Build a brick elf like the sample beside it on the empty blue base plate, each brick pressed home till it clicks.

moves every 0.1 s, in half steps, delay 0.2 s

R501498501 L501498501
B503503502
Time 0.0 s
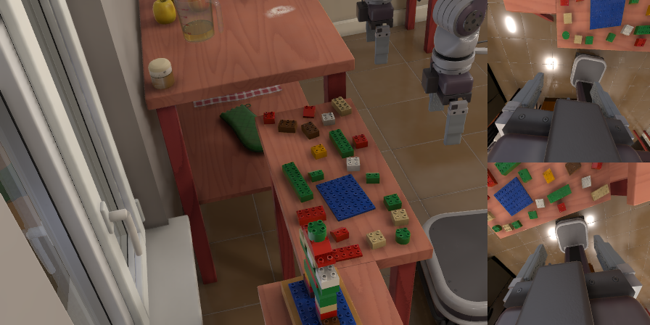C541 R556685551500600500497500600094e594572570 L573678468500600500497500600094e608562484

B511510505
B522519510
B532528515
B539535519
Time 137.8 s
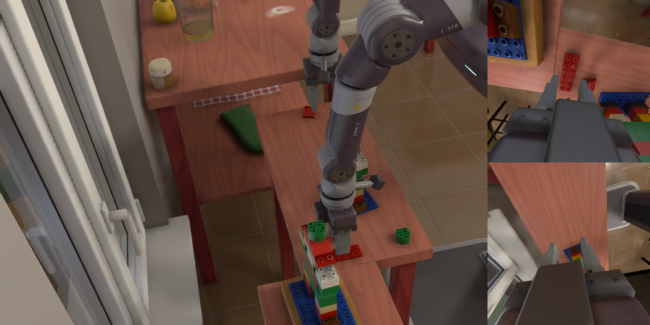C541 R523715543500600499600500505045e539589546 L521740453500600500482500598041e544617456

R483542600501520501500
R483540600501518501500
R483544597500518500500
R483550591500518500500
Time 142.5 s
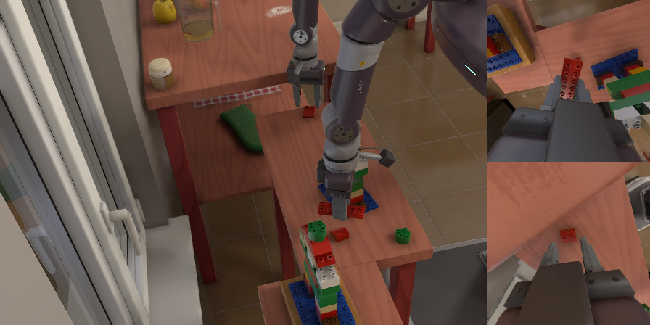C541 R516741581500600500597500476045e531615577 L524722462499600500528500596030e548599463

L510440534500538497500
L510442537501538499500
L512448543501538499500
L515456549500538500500
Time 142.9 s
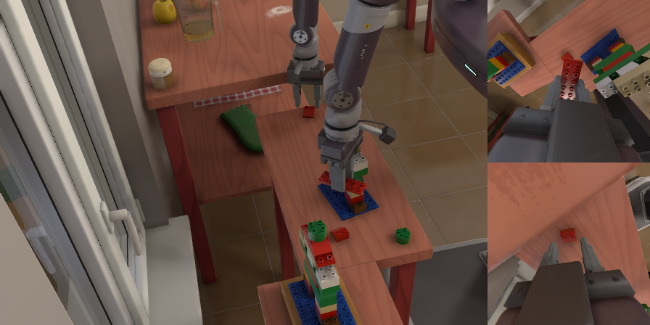C541 R516741581500600500597500476045e531615577 L525707470500600500557500582030e555585469

L516468556500538500500
L516478562501538499500
L518490565501538499500
L517500563500536500500
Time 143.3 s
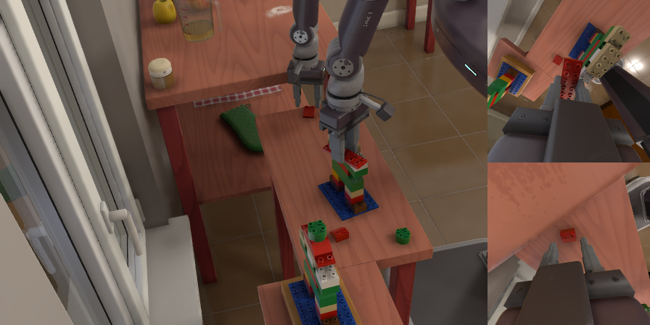C541 R516741581500600500597500476045e531615577 L528699481499600499578501562030e561579477

L514508554500532500500
L512512543503526500500
L509514524503514500500
L502516509
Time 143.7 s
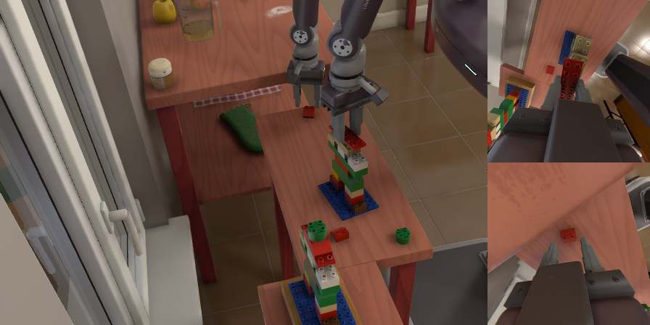C541 R516741581500600500597500476045e531615577 L531699494500600499592501540030e562581485

L501510501500502500500
hold
L503498497
hold
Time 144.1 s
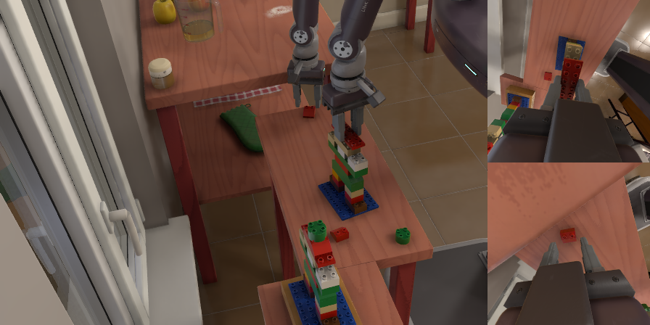C541 R516741581500600500597500476045e531615577 L531702497500600500593500536030e561583486

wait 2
L500502500
L500506500
L501508499
L501508499
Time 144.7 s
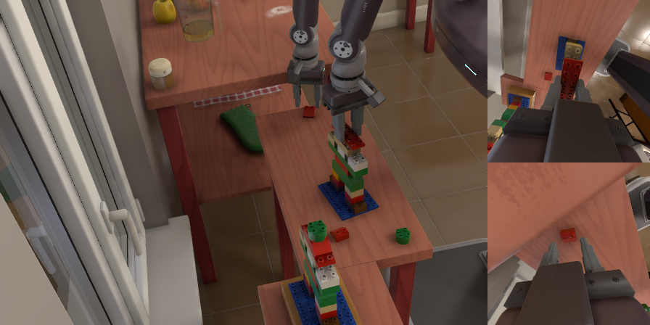C541 R516741581500600500597500476045e531615577 L531702497500600500593500536030e561583486

L501508499
L501512499
L501516499
L501518499
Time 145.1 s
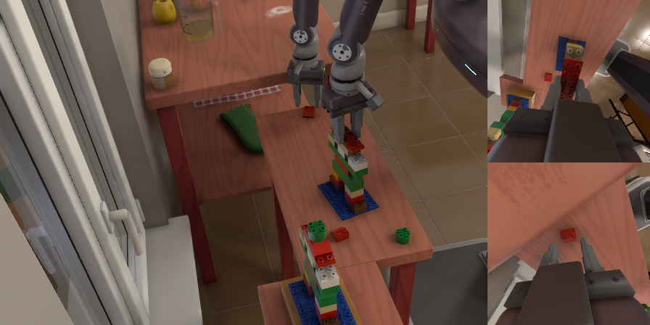C541 R516741581500600500597500476045e531615577 L531704497500600500593500536030e560585487

L501522499
L501524499
L501526499
L501524499
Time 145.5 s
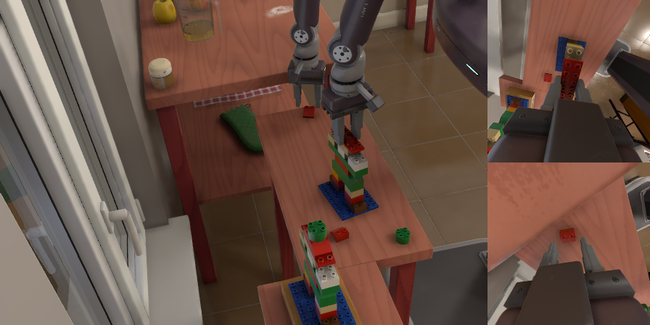C541 R516741581500600500597500476045e531616577 L531705497500600500593500536030e559585486

L503512497
L503502497
L501498499
hold
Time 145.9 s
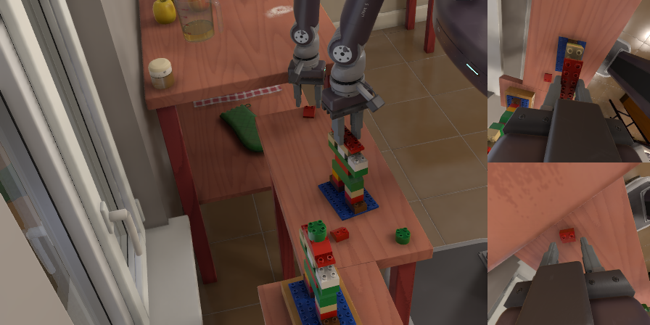C541 R516741581500600500597500476045e531616577 L531705497500600500593500536030e560585486

hold
hold
hold
hold
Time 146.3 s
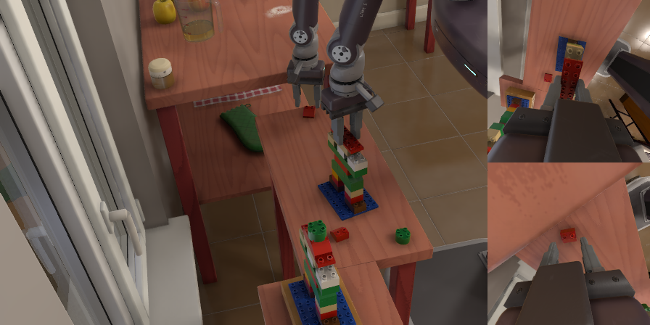C541 R516741581500600500597500476045e531615577 L531705497500600500593500536030e560585487

L503498497500500500515
hold
hold
hold
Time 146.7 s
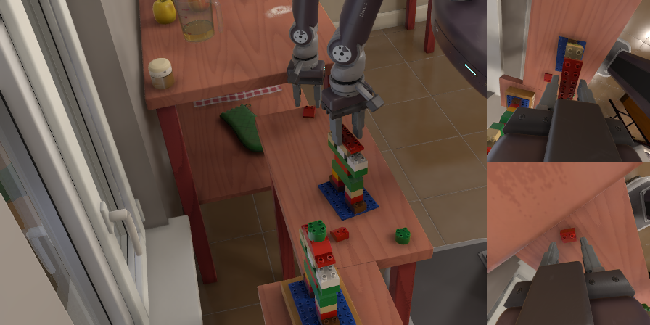C541 R516741581500600500597500476045e531615577 L531705497500600500593500536045e560585486

L501492499
L501478499
L487466485
L461460466
L443476446
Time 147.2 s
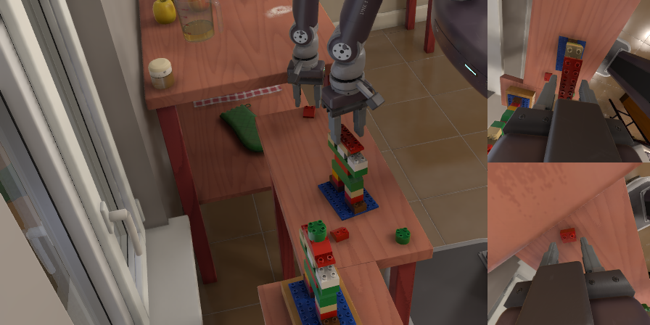C541 R516741581500600500597500476045e531615577 L531702496500600500593500536045e561582485

L442510434
R501498499 L457546431500498500500
L482572438
L504586445
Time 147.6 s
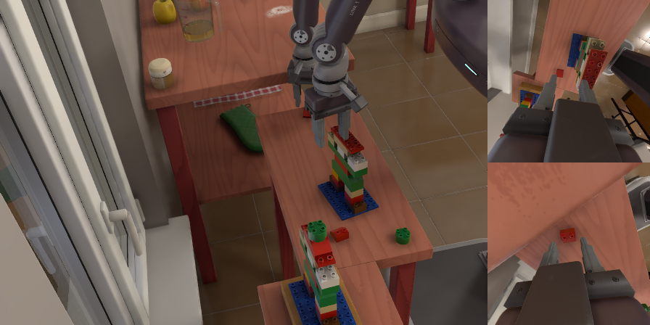C541 R516741581500600500597500476045e531615577 L519700485500600500593500536045e555586476

L518592451
L522594456
L525596459
L520588466
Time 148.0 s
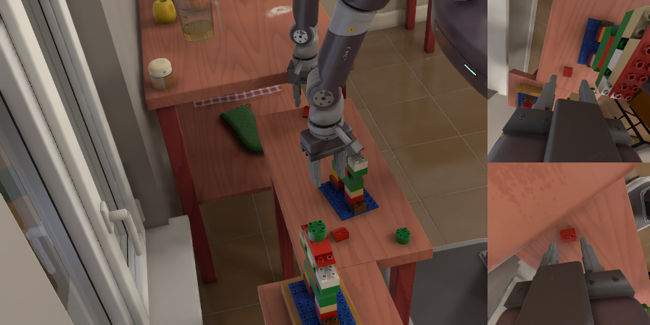C541 R516741581500600500597500476045e532615577 L519719473501600500593499536045e548600470

L515574475
L509556486
L507536493
L504518499
